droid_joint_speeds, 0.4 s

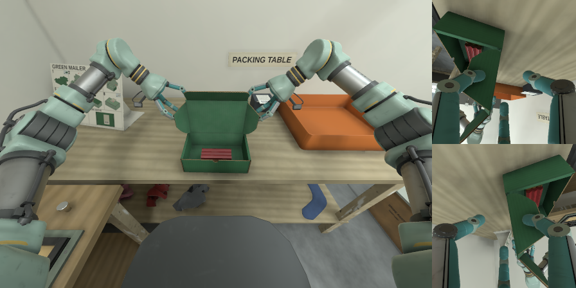R joints 93 38 -70 73 -97 98 58, 607 -148 182, 11 63 -77, -67 62 41, 74, tips 0 -45 146, 39 22 147, -39 23 147. L joints 89 33 -61 67 -107 108 50, 616 140 182, 8 -63 -77, 70 58 -41, 74, tips 0 45 146, 39 -22 147, -39 -22 146. Torso joints 195. Base. Head 0 42. Camera 110 0 457, 74 0 -67, 0 -100 0

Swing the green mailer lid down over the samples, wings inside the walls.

[-0.11, 0.14, 0.12, 0.63, -0.15, -0.36, 0.39, 0.48, 0.000, 0.000, 0.000, 0.000, 0.000, 0.000, 0.000, 0.000, 0.000, -0.18, 0.14, 0.17, 0.68, -0.09, -0.31, 0.36, 0.48, 0.000, 0.000, 0.000, 0.000, 0.000, 0.000, 0.000, 0.000, 0.000, 0.000, 0.000, 0.000, 0.000, 0.00, 0.00]
